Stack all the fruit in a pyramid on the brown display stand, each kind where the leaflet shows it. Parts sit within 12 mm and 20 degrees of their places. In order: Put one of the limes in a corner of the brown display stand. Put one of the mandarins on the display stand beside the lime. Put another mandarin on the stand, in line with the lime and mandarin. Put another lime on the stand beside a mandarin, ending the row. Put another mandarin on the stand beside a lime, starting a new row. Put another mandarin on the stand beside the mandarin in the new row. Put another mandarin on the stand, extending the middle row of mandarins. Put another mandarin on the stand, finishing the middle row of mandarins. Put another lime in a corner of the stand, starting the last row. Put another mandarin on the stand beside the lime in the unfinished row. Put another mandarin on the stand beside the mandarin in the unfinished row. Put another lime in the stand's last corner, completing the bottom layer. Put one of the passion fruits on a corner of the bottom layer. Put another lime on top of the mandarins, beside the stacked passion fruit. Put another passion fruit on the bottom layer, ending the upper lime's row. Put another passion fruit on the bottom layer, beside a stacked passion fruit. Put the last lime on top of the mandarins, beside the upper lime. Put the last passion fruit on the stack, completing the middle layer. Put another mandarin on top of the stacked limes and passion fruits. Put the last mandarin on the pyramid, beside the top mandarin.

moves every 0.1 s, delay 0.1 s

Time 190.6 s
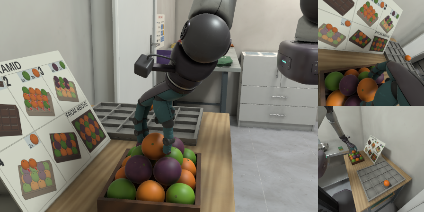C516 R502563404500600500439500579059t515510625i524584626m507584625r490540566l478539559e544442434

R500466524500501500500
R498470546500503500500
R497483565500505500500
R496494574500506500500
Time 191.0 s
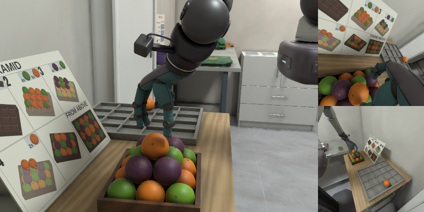C516 R501554410500600500440500580064t515507625i524587626m507586625r490540566l479539559e547435440

R497502577500507500500e505485530
R497506577500508500500
R497507578500508500500
R497508578500509500500
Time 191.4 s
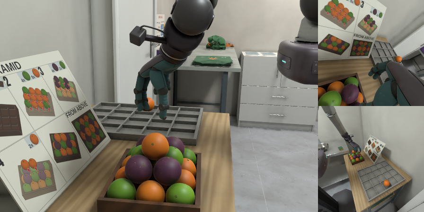C516 R500554433500600500446500584064t515507625i524587626m507587625r490540566l479539559e549429451

R497508579500509500500
R497508578500509501500
R497508578500509501500
R497508578500510500500
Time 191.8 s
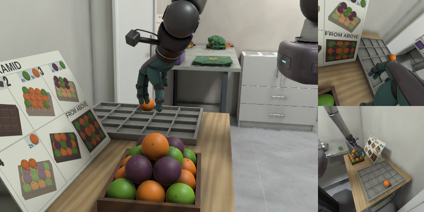C516 R498556458500600500454500589064t515507625i524587626m507587625r490540566l479539559e549428460

R497508578500510500500
R496508578501510500500
R496507578501509500500e494507527
R496507578501509500500e494508528
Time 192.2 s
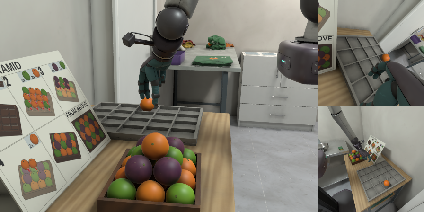C516 R497559482500600499464501593064t515507625i524587626m507587625r490540566l479539559e547429470

R497508578500509500500e493510529
R497508578500510501500
R497508578500509501500
R497508578500509501500
